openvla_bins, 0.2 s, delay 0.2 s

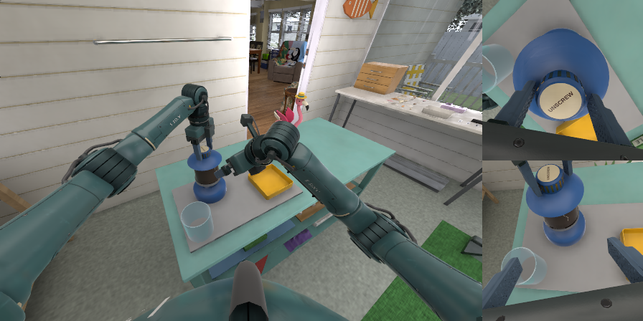R -21 14 489, -46 25 85, 73 -44 52, 110. L -140 -35 616, 0 77 64, 35 -59 72, 67. Base. Camera 604, 0 -77 -63

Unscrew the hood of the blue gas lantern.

128 128 128 128 128 128 255 127 129 128 128 196 185 156 128 128 128
